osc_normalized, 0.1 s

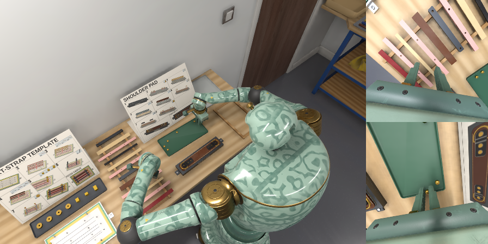R 527 -83 30, 1 0 -100, 100 -7 1, 11. L 399 352 98, 14 11 -98, 57 -82 -1, 38. Base. Camera -77 474 1277, 44 -32 -84, -62 -78 -3

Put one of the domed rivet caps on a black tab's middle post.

[-0.024, 0.011, 0.065, 0.000, 0.000, 0.000, 0.89, 0.000, 0.000, 0.000, 0.000, 0.000, 0.000, 0.30, 0.000, 0.000, 0.000]
